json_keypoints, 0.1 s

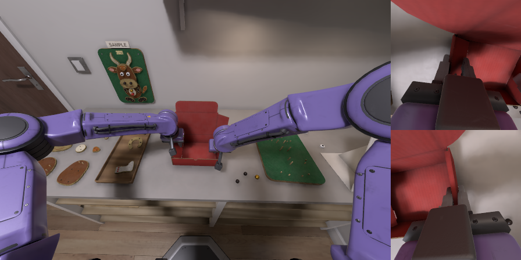R 513 -108 38, 43 -2 -90, -3 -100 0, 13. L 541 92 54, 29 -5 -95, -3 -100 5, 30. Base. Head 0 45. Camera 130 -2 563, 71 0 -71, 0 -100 0
{"right": {"points": [461.5, -106.2, 146.8, 513.4, -91.5, 38.4, 512.4, -124.6, 38.5]}, "left": {"points": [506.0, 98.3, 168.1, 540.4, 66.9, 54.7, 542.1, 116.8, 52.4]}, "base": [0.0, 0.0, 0.000], "head": [0.000, 0.786]}

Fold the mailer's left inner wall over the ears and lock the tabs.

{"right": {"points": [462.4, -104.8, 144.5, 513.7, -96.3, 35.8, 513.1, -116.3, 35.8]}, "left": {"points": [486.7, 100.5, 146.9, 543.5, 78.1, 41.5, 544.7, 120.4, 41.6]}}
